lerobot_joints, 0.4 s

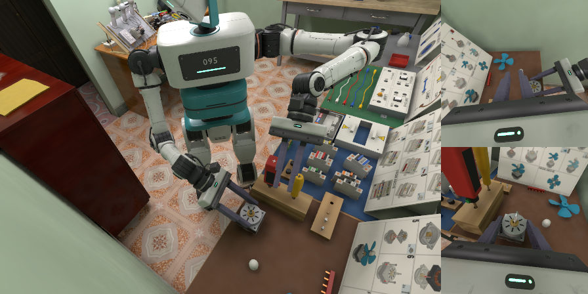R joints 25 2 -22 96 -141 73 -31, 554 44 69, 42 68 -60, 85 -52 0, 67. L joints 100 54 -92 115 -113 51 41, 577 126 250, 66 -38 -65, -51 -86 0, 23. Torso joints 368. Base. Camera 863 -25 759, -66 1 -75, 13 99 -10
{"right_j1.pos": 24.8, "right_j2.pos": 1.8, "right_j3.pos": -21.7, "right_j4.pos": 96.5, "right_j5.pos": -140.5, "right_j6.pos": 72.5, "right_j7.pos": -30.7, "right_grip.pos": 52, "left_j1.pos": 99.6, "left_j2.pos": 53.6, "left_j3.pos": -92.5, "left_j4.pos": 115.0, "left_j5.pos": -112.6, "left_j6.pos": 51.4, "left_j7.pos": 40.8, "left_grip.pos": 18, "t1.pos": 368.4, "forward.pos": 0.0, "left.pos": 0.0, "turn_left.pos": 0.0}

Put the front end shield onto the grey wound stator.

{"right_j1.pos": 23.7, "right_j2.pos": 4.8, "right_j3.pos": -19.8, "right_j4.pos": 103.1, "right_j5.pos": -138.4, "right_j6.pos": 76.9, "right_j7.pos": -28.7, "right_grip.pos": 65, "left_j1.pos": 100.0, "left_j2.pos": 54.0, "left_j3.pos": -94.1, "left_j4.pos": 99.1, "left_j5.pos": -91.6, "left_j6.pos": 59.4, "left_j7.pos": 12.6, "left_grip.pos": 18, "t1.pos": 368.7, "forward.pos": 0.0, "left.pos": 0.0, "turn_left.pos": 0.0}
